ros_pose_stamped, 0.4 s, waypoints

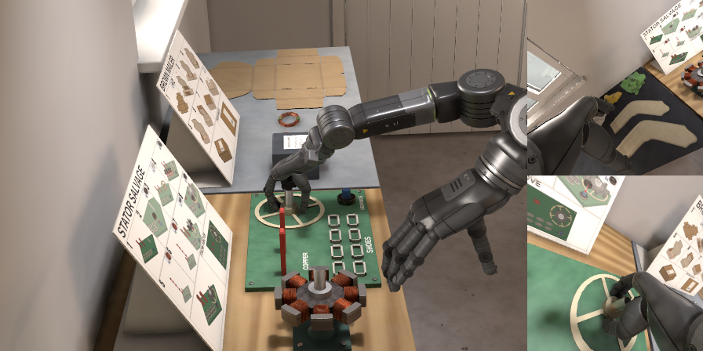R 692 -491 27, 0 0 -100, 92 -38 0, 44, tips 15 17 124, 24 76 125, 6 76 125, -10 41 57, -22 41 52. L 527 282 360, -1 0 -100, -100 0 1, 96, tips 15 12 123, 21 -106 124, 4 -106 125, -13 -107 122, -28 -104 102. Base. Camera 723 1145 939, 1 -89 -45, -100 1 -5
right_pose: {position: {x: 0.6921, y: -0.4914, z: 0.0266}, orientation: {x: -0.832, y: -0.555, z: 0.000, w: 0.001}}
right_gripper: {position: 0.0441}
right_thumb: {thumb_x: 0.0151, thumb_y: 0.0171, thumb_z: 0.1245}
right_index: {index_x: 0.0242, index_y: 0.0762, index_z: 0.1254}
right_middle: {middle_x: 0.0064, middle_y: 0.0763, middle_z: 0.1252}
right_ring: {ring_x: -0.0096, ring_y: 0.0412, ring_z: 0.0569}
right_little: {little_x: -0.0220, little_y: 0.0409, little_z: 0.0516}
left_pose: {position: {x: 0.5275, y: 0.2818, z: 0.3601}, orientation: {x: 0.707, y: -0.707, z: -0.002, w: 0.001}}
left_gripper: {position: 0.0960}
left_thumb: {thumb_x: 0.0151, thumb_y: 0.0120, thumb_z: 0.1231}
left_index: {index_x: 0.0211, index_y: -0.1057, index_z: 0.1242}
left_middle: {middle_x: 0.0040, middle_y: -0.1062, middle_z: 0.1253}
left_ring: {ring_x: -0.0125, ring_y: -0.1069, ring_z: 0.1215}
left_little: {little_x: -0.0281, little_y: -0.1044, little_z: 0.1022}
base: {forward: 0.0000, left: 0.0000, turn_left: 0.000}

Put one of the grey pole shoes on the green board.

right_pose: {position: {x: 0.6919, y: -0.4913, z: 0.1029}, orientation: {x: -0.832, y: -0.555, z: -0.001, w: 0.001}}
right_gripper: {position: 0.0488}
right_thumb: {thumb_x: 0.0150, thumb_y: 0.0150, thumb_z: 0.1244}
right_index: {index_x: 0.0242, index_y: 0.0782, index_z: 0.1254}
right_middle: {middle_x: 0.0065, middle_y: 0.0793, middle_z: 0.1252}
right_ring: {ring_x: -0.0097, ring_y: 0.0402, ring_z: 0.0642}
right_little: {little_x: -0.0213, little_y: 0.0386, little_z: 0.0589}
left_pose: {position: {x: 0.5274, y: 0.2816, z: 0.3603}, orientation: {x: 0.707, y: -0.707, z: -0.003, w: 0.001}}
base: {forward: -0.0001, left: 0.0000, turn_left: 0.000}
